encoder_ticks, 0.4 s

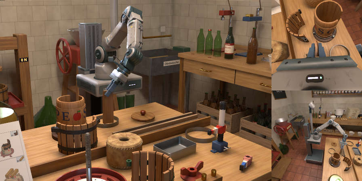R joints -7 45 -34 89 -21 50 99, 577 -289 217, -15 -61 -78, -97 23 0, 12. Torso joints 543. Base. Camera 1958 -1068 681, -79 55 -27, 57 82 0
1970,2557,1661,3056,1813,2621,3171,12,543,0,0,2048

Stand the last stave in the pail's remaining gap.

1985,2502,1576,3179,1857,2665,3278,0,543,0,0,2048
